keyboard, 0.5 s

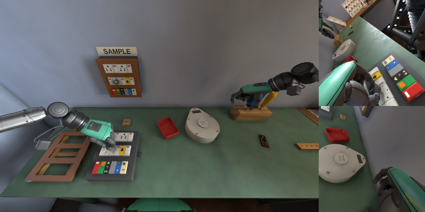R 416 371 392, 1 100 -2, -77 3 64, 43, tips 15 7 119, 15 86 119, 6 44 74, -10 40 66, -22 39 59. L -221 442 212, 1 100 -2, -100 1 5, 11, tips 16 -29 124, 16 -66 125, 6 -45 63, -10 -42 56, -22 -42 51. Base. Head 0 38. Camera 539, 0 69 72, 100 0 0

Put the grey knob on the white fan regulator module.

R> x1 L> a2 f6 w1 q1 x11
